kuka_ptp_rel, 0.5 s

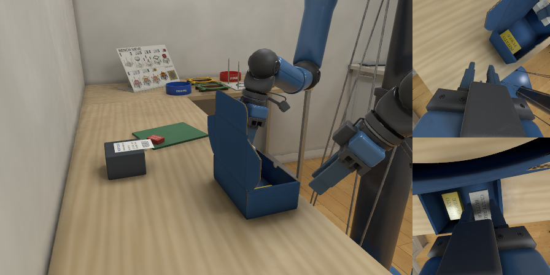R joints -25 12 98 -9 -97 33, 518 -46 112, 26 -5 -97, -17 -99 0, 39. L joints 19 9 102 35 -98 -65, 538 243 150, 34 -48 -81, -82 -58 0, 30. Torso joints 818. Base. Camera 969 592 432, -45 -82 -35, -88 48 -1

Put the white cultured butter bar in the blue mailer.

R: PTP_REL {A1 0.03, A2 -0.56, A3 -2.42, A4 0.02, A5 2.91, A6 0.39}
R: GRIP(36.5)
L: PTP_REL {A1 0.09, A2 0.09, A3 -0.19, A4 0.05, A5 0.02, A6 -0.10}
